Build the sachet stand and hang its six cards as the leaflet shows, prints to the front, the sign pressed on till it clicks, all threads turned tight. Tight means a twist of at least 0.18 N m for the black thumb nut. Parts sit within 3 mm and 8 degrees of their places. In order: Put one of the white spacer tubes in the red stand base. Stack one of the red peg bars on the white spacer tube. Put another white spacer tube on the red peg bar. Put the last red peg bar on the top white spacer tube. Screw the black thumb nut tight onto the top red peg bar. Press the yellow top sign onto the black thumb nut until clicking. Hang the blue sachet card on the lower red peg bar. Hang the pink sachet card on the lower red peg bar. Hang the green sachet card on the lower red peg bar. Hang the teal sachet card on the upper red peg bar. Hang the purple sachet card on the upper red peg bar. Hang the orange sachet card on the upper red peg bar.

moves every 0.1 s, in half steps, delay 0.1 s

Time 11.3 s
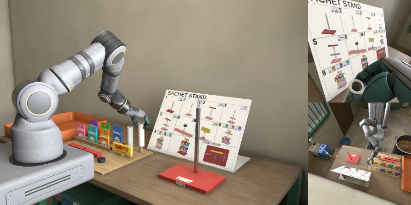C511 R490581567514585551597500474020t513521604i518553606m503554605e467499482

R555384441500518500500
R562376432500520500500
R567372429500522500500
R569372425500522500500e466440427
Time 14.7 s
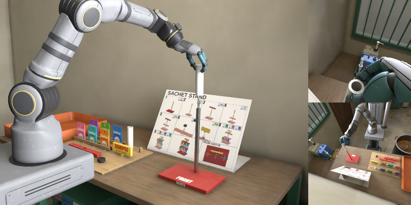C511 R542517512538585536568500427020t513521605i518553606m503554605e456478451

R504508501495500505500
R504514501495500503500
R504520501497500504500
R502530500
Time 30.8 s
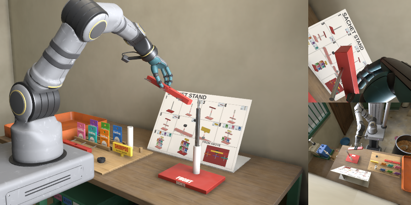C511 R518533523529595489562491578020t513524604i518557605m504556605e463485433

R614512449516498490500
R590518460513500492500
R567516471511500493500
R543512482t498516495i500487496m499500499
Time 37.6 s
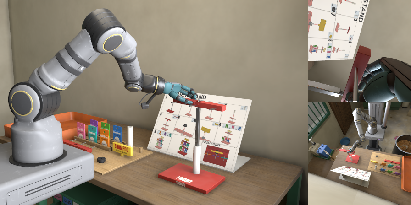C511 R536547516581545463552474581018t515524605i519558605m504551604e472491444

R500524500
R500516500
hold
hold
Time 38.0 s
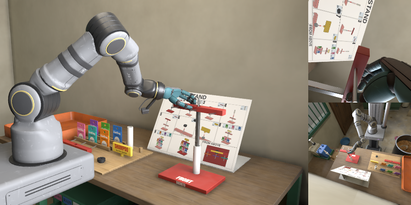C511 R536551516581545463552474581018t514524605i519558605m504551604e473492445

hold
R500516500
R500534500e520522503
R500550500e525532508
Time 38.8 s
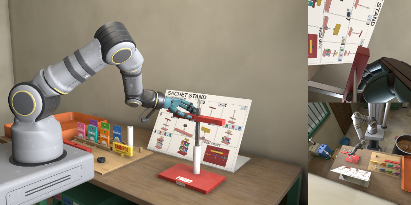C511 R536562516581545463552474581017t514524605i519558605m504551604e479500448

R500560500e522538515
R500560500e522540515
R500560500
R500558500
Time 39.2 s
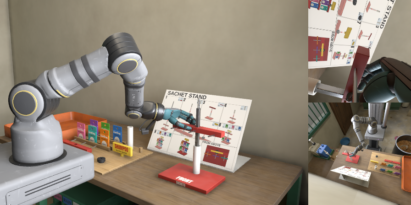C511 R536572516581545463552474581017t514524605i519558605m504551604e483506450

R500552500
R500542500
R500532500
R500518500
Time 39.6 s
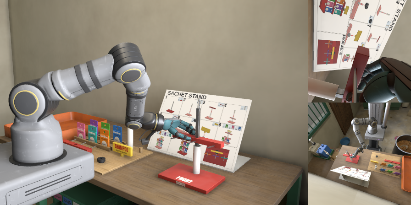C511 R536581516581545463552474581017t514524605i519558605m504551604e485511453

hold
R500502500
hold
hold
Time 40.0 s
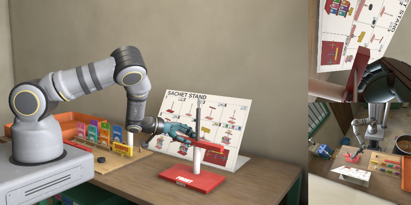C511 R536583516581545463552474582017t514524605i519558605m504551604e485512453

hold
Rt500508498i499492498
R498498500t501500500i500499500
Rt500499500i500501500m500501500
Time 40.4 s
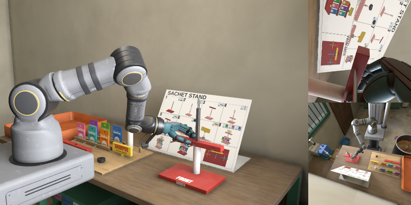C511 R536583516581545463552474582019t514523605i519558606m504551604e485512453

Rt500499500i500502500m500502500
Rt500498500i500502500m500503500
Rt500497500i500502500m500504500
Rt500492500i500507500m500510501
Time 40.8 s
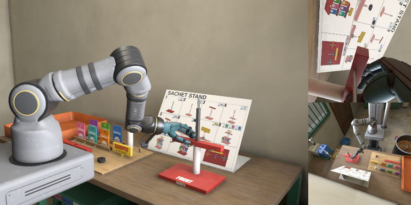C511 R536582516581545463552474582024t514521605i519561606m504554603e485512453

Rt499492500i499506500m500510502
Ri499503500m500508502
Rm500504501
hold
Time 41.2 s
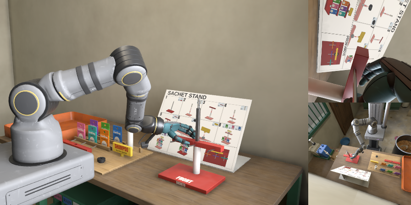C511 R536582516581545463552474582039t513513605i518566606m504564606e485512453

R495498503t500498500i500501500m500503500
R482490510t500497500i500503500m500504500e500500502
R465480517500498500500e495490505
R452470528501492504500e492480501
R442464538501482508500e487468494
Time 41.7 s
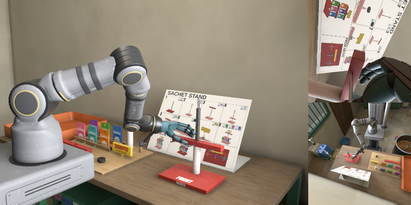C511 R533581517581546464551474582044t513511605i518568606m504568606e484510454

R434462549502466516500e481456479
R429464559501452522500e476448468
R424470568498440526500e475450464
R421482572496436528500e476458466
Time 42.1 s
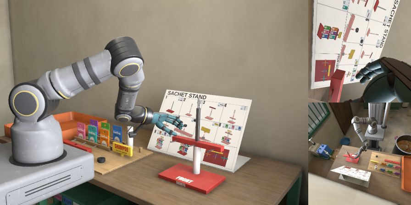C511 R521575527582554481536478591045t513511605i518568606m504568606e481503449

R421492576494434529500e481470475
R421500576492434529500e486480484
R422504578490434529500e490486497
R422508578488434529500
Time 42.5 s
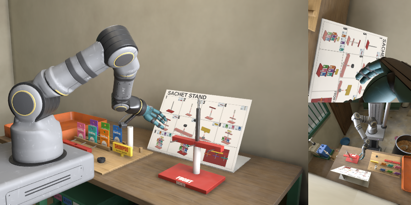C511 R508574540574566508503485599045t513510605i518568606m504568606e478498447

R422510578486432526500
R424512580484432526500
R424512580481434524500
R424512580479434521500
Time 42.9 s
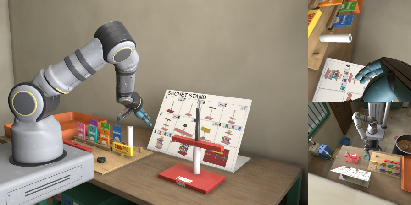C511 R494576554556578527467491594045t513510605i518568606m504568606e475495454

R424512580477434519500
R427510577477438517500
R434510569478444515500
R446510557482454512500
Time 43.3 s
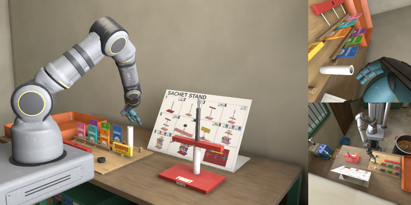C511 R480579567536587533435498576045t513510605i518568606m504568606e468493472

R460510543485464508500
R472508528491476505500
hold
R493502505498494502500
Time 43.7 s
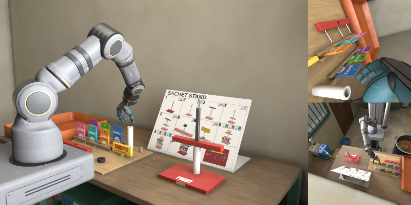C511 R473581574525591532421500562045t513510605i518568606m504568606e466496481

hold
hold
hold
R504508503
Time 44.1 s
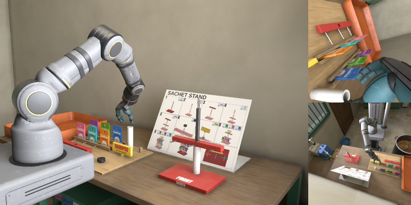C511 R472581575524591532420500560045t513510605i518568606m504568606e466497481

R507518505
R509528509
R511532510
R510532512
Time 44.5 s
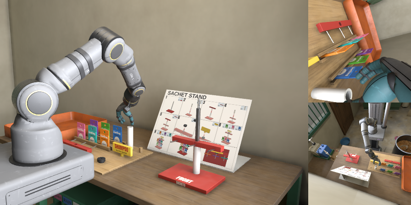C511 R474584576524591532420500560045t513510605i518568606m504568606e467500483

R510534512
R509534511
R509530509
R505520507
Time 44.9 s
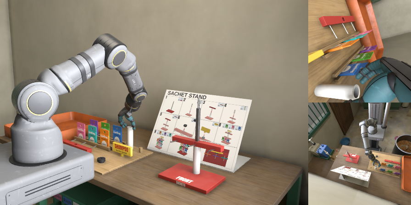C511 R475590578524592532420500560045t513510605i518568606m504568606e469505486

R504510503
hold
hold
hold
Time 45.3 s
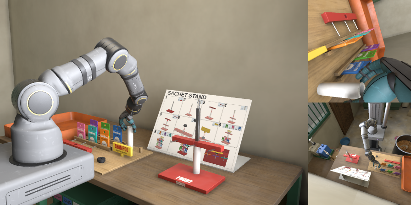C511 R476592579525591532420500560045t513510605i518568606m504568606e469506486

hold
Rt500504500i500497500m500497500
R502500500t500506500i500495500m500495500
Rm500494500
Rt500505500i500494500m500494500
Rt500505500i500494500m500494500
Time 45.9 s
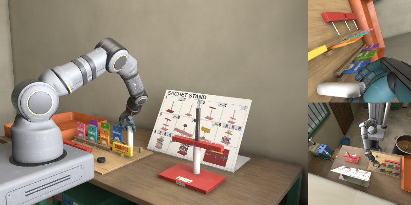C511 R476592579525591532420500560034t513516605i518563606m504562606e469506486

Rt500505500i500493500m500494500
Rt499505500i500493500m500494500
Rt499505500i500493500m500494500
Rt500501500m500494500
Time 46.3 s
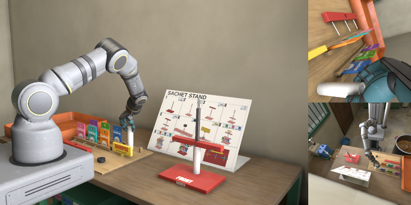C511 R476592579524591532420500560023t513520605i518556606m504556606e469506486

Rt501505499i500497499m500499499
Rt501511497i500494498m500498498
Rt501517495i499492497m500497498
Ri499491497
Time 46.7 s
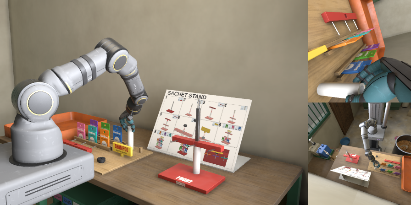C511 R476592579524591532420500560021t513522605i518555606m504555605e469506486

Rt501515496i499490497m500494498
R500490500i500489497
R500472500
R503454496500502500500
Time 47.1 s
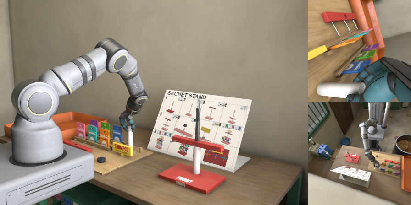C511 R476591579524592532420500560020t513522605i518554606m504555605e469505486

R510442489
R521430477500506500500
R538414459500512500500e482438459
R554400443500518500500e475428446
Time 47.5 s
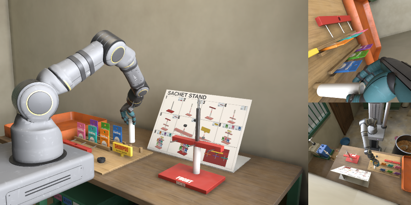C511 R479580576526591531422500563020t513522605i518554606m504555605e467498482

R566388431500520500500
R571384425500522500500
R576384422500522500500
R578386420500524500500
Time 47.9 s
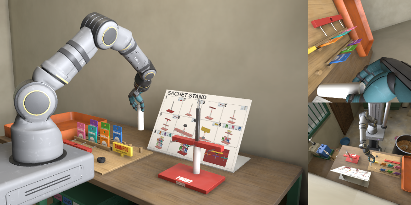C511 R490560564529591528431500572020t513522605i518554606m504555605e462486471

R580386418500524500500
R578386418500526500500
R580388416498526500500
R580390416498526500500
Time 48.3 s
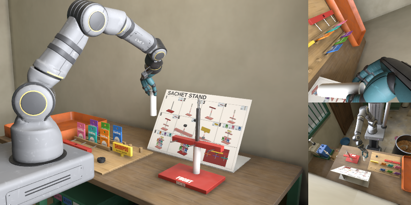C511 R504541550534591524442500582020t513522605i518554606m504555605e455479462

R583392415498524502500
R585394415500526502500
R585398411500526500500
R590412408500528500500
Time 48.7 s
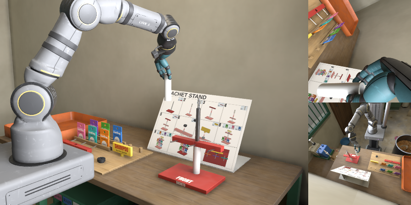C511 R518523535536592518455500589020t513522605i518554606m504555605e453477458

R595432402500530500500
R594462404500530500500
R587490411500526500500
R571510427500522500500
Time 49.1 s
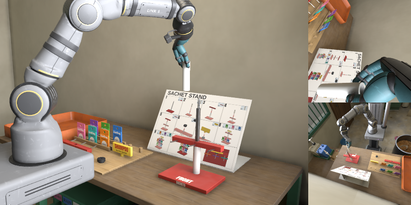C511 R534515519538592512471500596020t513522605i518554606m504555605e457478455

R552518447500516500500
R533516468
hold
R507504495498502500500
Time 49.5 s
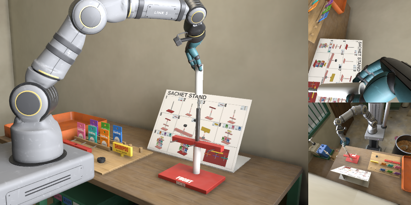C511 R541517512539592509477500597020t513522605i518554606m504555605e459480454

hold
hold
hold
R500502500502500500500
R502504502502500502500
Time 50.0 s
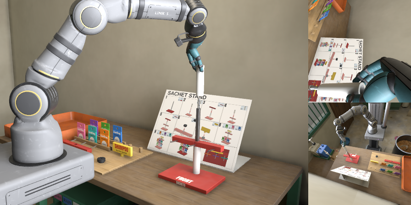C511 R541517512539592508478500598020t513522605i518554606m504555605e459480454

R502506502
R502510502501500504500
R500518500
R500526500
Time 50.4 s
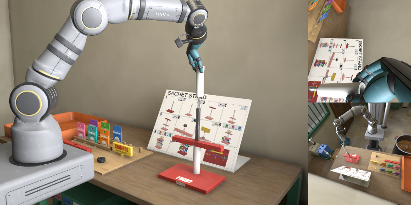C511 R541519512538592509478499598020t513522605i518554606m504555605e460480454

R500536500
R502542502
R500548500
R500552500
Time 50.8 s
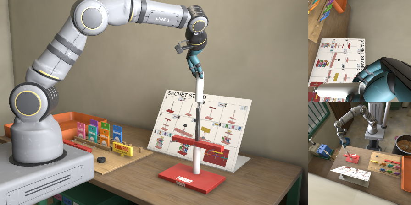C511 R541525512537592510478499598020t513522605i518554606m504555605e460480453

R500562500
R500572500
R500582500
R500588500
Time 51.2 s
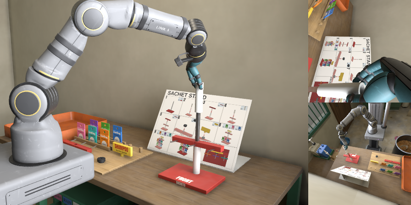C511 R541536512537592510478499597020t513522605i518554606m504555605e461481453

R500590500
R500588502
R500576500
R500562500
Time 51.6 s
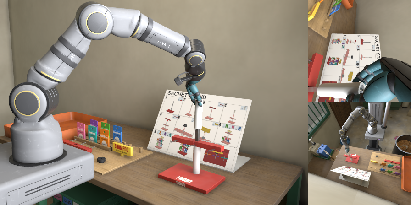C511 R541551512537592510478499597020t513522605i518554606m504555605e465484452

R500546500
R500532500
R500518500
hold
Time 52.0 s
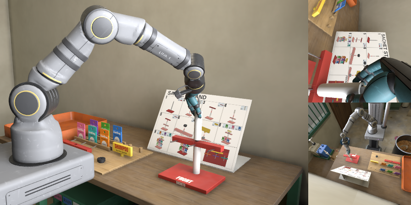C511 R541559512537592510478499597020t513522605i518554606m504555605e467486452

hold
hold
Rt502511497i499492497m500496498
R500498500t501504499i500497499m500499499
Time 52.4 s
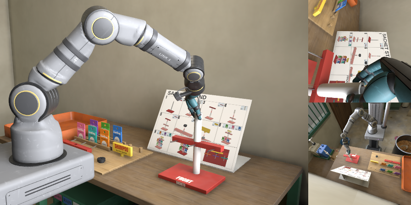C511 R541559512537592510478499597020t513522605i518554606m504555605e467486452

Rt500499500i500501500m500501500
Rt500499500i500501500m500502500
Rt500499500i500502500m500502500
Rt500498500i500502500m500503500
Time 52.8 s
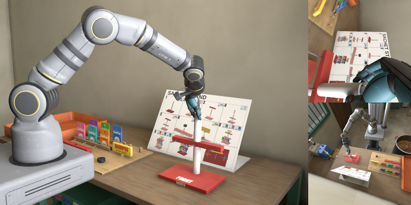C511 R541559512537592510478499597024t513520605i518556606m504557605e467486452

Rt500495500i500507500m500505500
Rt500491500i500511500m500509500
Rt500494500i499509500
hold
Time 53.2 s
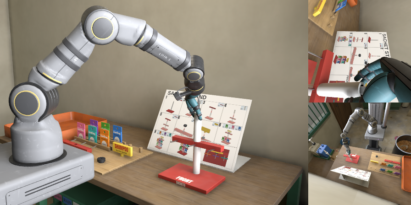C511 R541559512537592510478499597040t513513605i518566606m503565605e467486452

Ri500501500
R498494500
R490478499
R482460497
R470448500500496500500
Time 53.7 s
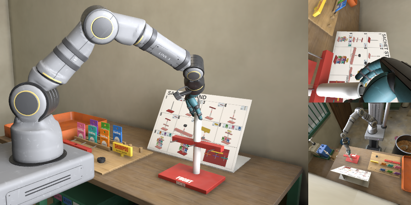C511 R540557512537592510478499597042t513512605i518567606m503566605e465484451

R455452506498488500500
R436482523498474500500
R416514539498458502500
R395540556496444501500
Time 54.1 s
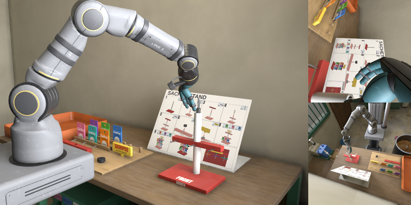C511 R532551514537592512469500595042t513512605i518567606m503566605e460480451

R380550564496434501500
R371554571496430501500
R369556572496428501500
R369558572496428499500
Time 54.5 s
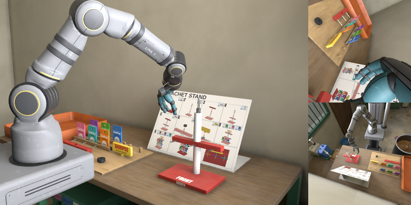C511 R512560525530593523436502577042t513512605i518567606m503566605e461481454

R369556572496428499500
R369556572496430497500
R369556572496430497500
R371556573496428497500
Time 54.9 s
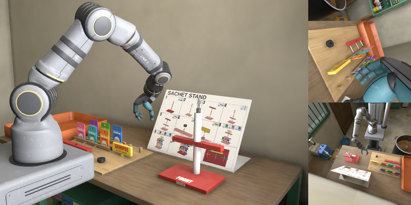C511 R489569537520593531411504544042t513512605i518567606m503566605e464485461

R371556573496428497500
R371556573496428497500
R369556572496430497500
R368556574497430495500
